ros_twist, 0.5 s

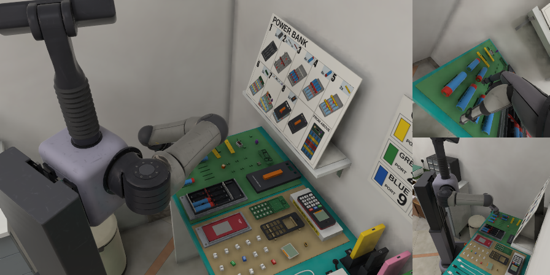R 425 84 39, -1 0 -100, 87 -49 -1, 55, tips 13 -7 104, 13 85 105, 5 37 62, -8 34 55. Base. Camera -285 -596 1052, 59 45 -67, 61 -79 0

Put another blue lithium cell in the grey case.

twist: {linear: {x: 0.000, y: 0.001, z: -0.002}, angular: {x: 0.00, y: 0.00, z: 0.00}}
gripper: {position: 0.055}
thumb: {thumb_x: 0.000, thumb_y: 0.000, thumb_z: 0.000}
index: {index_x: 0.000, index_y: 0.000, index_z: 0.000}
middle: {middle_x: 0.000, middle_y: 0.000, middle_z: 0.000}
ring: {ring_x: 0.000, ring_y: 0.000, ring_z: 0.000}
cmd_vel: {linear: {x: 0.000, y: 0.000}, angular: {z: 0.000}}
